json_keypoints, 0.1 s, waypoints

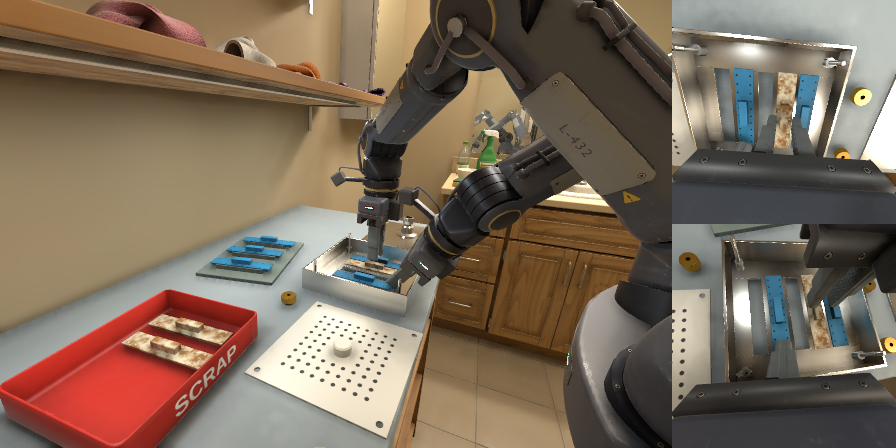R 443 138 27, 60 -2 -80, 22 -96 19, 0. L 518 97 47, 0 0 -100, 28 -96 0, 20. Base. Camera 185 593 301, 63 -71 -31, -74 -68 3
{"right": {"points": [370.4, 140.4, 122.9, 440.5, 147.8, 25.2, 444.9, 128.6, 29.0]}, "left": {"points": [518.3, 97.2, 167.4, 524.1, 78.1, 47.4, 512.9, 116.3, 47.4]}, "base": [0.0, 0.0, 0.000]}

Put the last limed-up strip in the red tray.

{"right": {"points": [371.7, 140.4, 113.9, 440.5, 147.7, 15.3, 445.0, 128.5, 19.0]}, "left": {"points": [517.6, 96.8, 157.4, 523.3, 77.6, 37.4, 512.1, 115.8, 37.4]}, "base": [0.0, 0.5, 0.000]}
